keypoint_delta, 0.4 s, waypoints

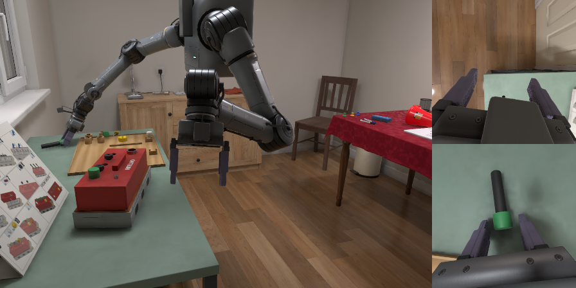R -749 489 1554, -47 84 -27, -50 0 87, 52. L -36 284 637, -3 90 -44, -99 -9 -12, 94. Base. Camera 511, 0 31 95, 100 -1 0

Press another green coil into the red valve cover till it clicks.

R501503499479499536518498466 L500500500
